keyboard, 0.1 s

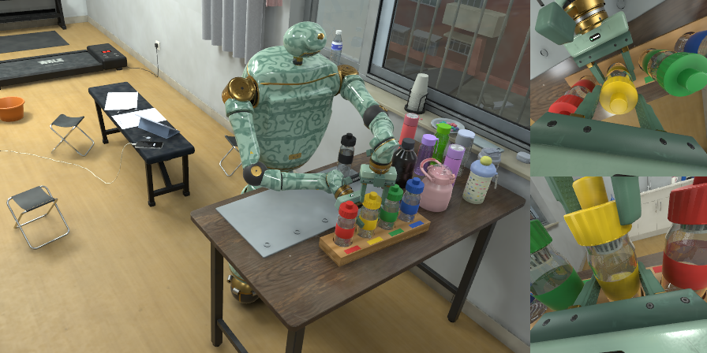R 415 998 1314, 52 20 -83, -85 0 -53, 60. L 413 908 1317, 0 100 -1, 100 0 -8, 59. Base. Camera 1840, 3 54 84, 100 -6 0

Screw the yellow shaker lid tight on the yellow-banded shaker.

R> x10 L> d1 z15
